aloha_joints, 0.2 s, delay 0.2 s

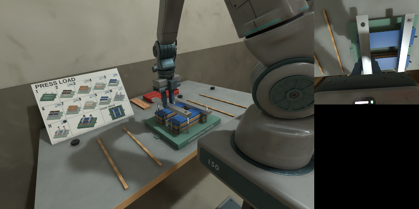R joints 59 21 -29 130 20 33 -17, 92 -367 138, 0 1 -100, -100 -6 -1, 26. Torso joints 585. Base. Camera 416 104 404, -45 -79 -42, -84 53 -10
[1.037, 0.371, -0.513, 2.276, 0.345, 0.571, -0.302, 0.23, 0.585, 0.000, 0.000, 0.000]

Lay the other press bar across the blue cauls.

[1.072, 0.382, -0.509, 2.282, 0.354, 0.557, -0.342, 0.14, 0.586, 0.000, 0.000, 0.000]
